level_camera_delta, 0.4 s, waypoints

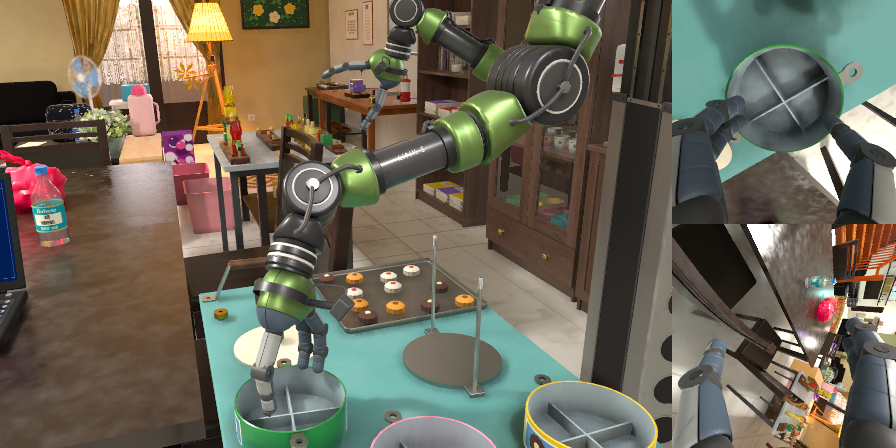R 22 142 1364, -79 59 16, -58 -80 11, 126, tips 0 -75 146, 12 74 147, -12 74 147. L -69 415 631, 0 100 0, -44 0 -90, 84, tips 0 51 145, 12 -50 147, -12 -50 147. Base. Camera 1288, -1 31 95, 100 3 0

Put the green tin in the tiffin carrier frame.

R500500500500500500500i500500500m500500500 L500527501500500499501t500500500i500500499m500500499 B500500500
